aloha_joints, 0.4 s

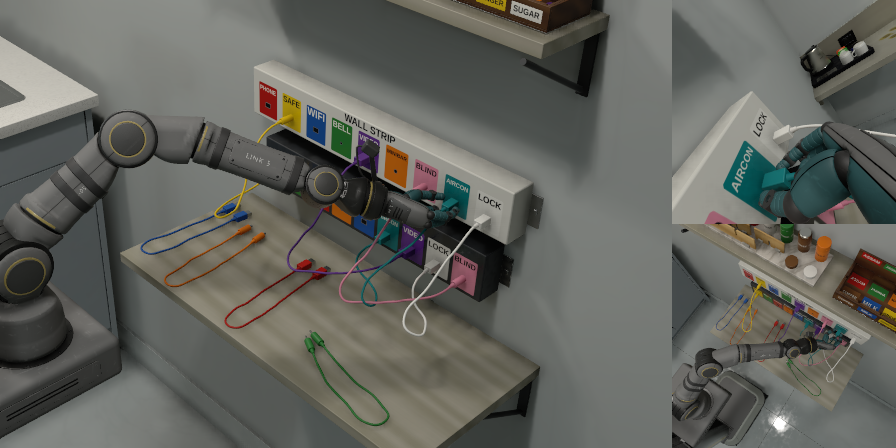R joints 7 46 -39 74 -13 -6 135, 650 -381 280, 98 -10 -18, -14 -96 -23, 13, tips 13 21 104, 13 58 105, 6 36 60. Torso joints 573. Base. Camera -463 -1205 1139, 60 58 -55, 71 -70 3
[0.123, 0.809, -0.682, 1.290, -0.230, -0.097, 2.363, 0.16, 0.013, 0.021, 0.104, 0.013, 0.058, 0.105, 0.006, 0.036, 0.060, 0.573, 0.000, 0.000, 0.000]

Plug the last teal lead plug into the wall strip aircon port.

[0.117, 0.775, -0.683, 1.321, -0.243, -0.096, 2.350, 0.19, 0.013, 0.019, 0.104, 0.013, 0.059, 0.105, 0.005, 0.037, 0.066, 0.573, 0.000, 0.000, -0.001]
